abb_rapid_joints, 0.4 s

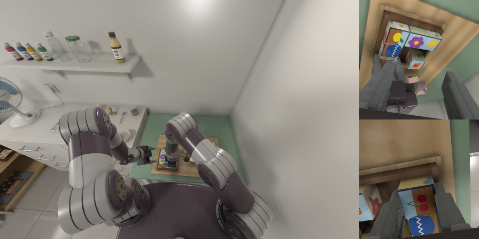R joints -45 59 7 106 2 9 -47, 321 76 57, -1 0 -100, -100 -1 1, 41. L joints 26 -6 64 119 -70 -32 -33, 320 195 181, 41 -35 -84, 90 28 33, 66. Torso joints 783. Base. Camera 20 8 876, 65 5 -75, 8 -100 0
T_ROB_R: MoveAbsJ [-45.2,58.6,7.0,105.6,1.8,8.9,-47.3], vmax, fine, tool0;
T_ROB_R: g_MoveTo 41.1;
T_ROB_L: MoveAbsJ [26.3,-5.8,64.3,118.6,-70.4,-31.7,-32.7], vmax, fine, tool0;
T_ROB_L: g_MoveTo 66.1;
Set_torso [783.4];
Set_base [0.0,0.0,0.0];

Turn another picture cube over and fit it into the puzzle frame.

T_ROB_R: MoveAbsJ [-45.0,59.3,7.4,105.3,2.3,8.1,-48.0], vmax, fine, tool0;
T_ROB_R: g_MoveTo 34.9;
T_ROB_L: MoveAbsJ [26.3,-5.9,64.4,118.7,-70.4,-31.7,-32.8], vmax, fine, tool0;
